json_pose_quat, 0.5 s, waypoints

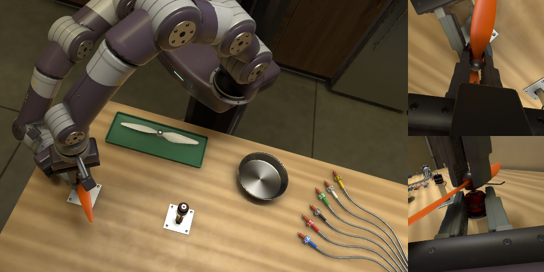R 499 167 935, -18 97 13, 98 19 -1, 28. L 499 169 972, 0 0 -100, -95 32 0, 19. Base. Camera 601 551 1795, -44 -32 -84, -79 59 18
{"right": {"position": [0.499, 0.167, 0.935], "rotation": [0.579, -0.423, -0.507, -0.478], "gripper": 0.028}, "left": {"position": [0.499, 0.169, 0.972], "rotation": [0.001, -0.585, 0.811, -0.001], "gripper": 0.019}, "base": [0.000, 0.000, 0.000]}

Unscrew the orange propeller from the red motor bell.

{"right": {"position": [0.500, 0.167, 0.935], "rotation": [0.580, -0.426, -0.505, -0.477], "gripper": 0.000}, "left": {"rotation": [0.001, -0.701, 0.713, -0.001], "gripper": 0.000}}
